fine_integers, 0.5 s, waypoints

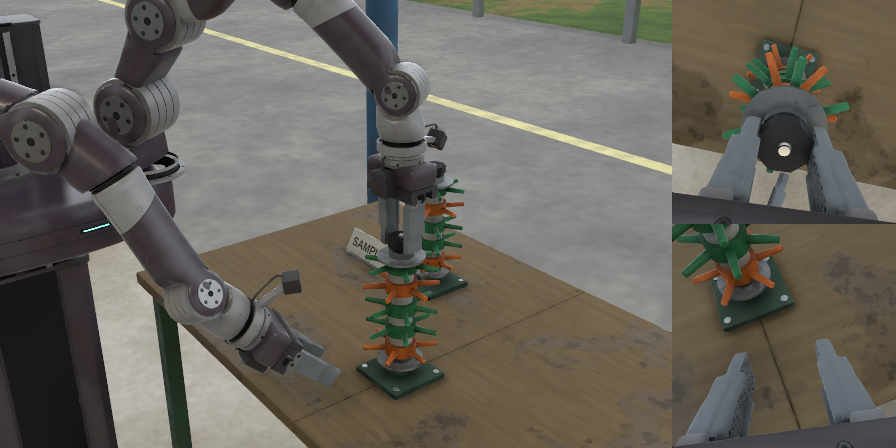R 429 278 87, 17 73 -66, 97 -22 0, 50. L 420 432 237, 0 0 -100, 100 7 0, 38. Base. Camera 1242 -243 731, -76 52 -40, 57 82 -2
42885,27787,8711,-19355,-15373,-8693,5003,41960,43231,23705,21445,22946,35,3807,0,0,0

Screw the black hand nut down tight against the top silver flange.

42936,27793,8691,-19354,-15372,-8690,5003,42078,43246,23665,21763,22648,17,5407,14,-1,-1
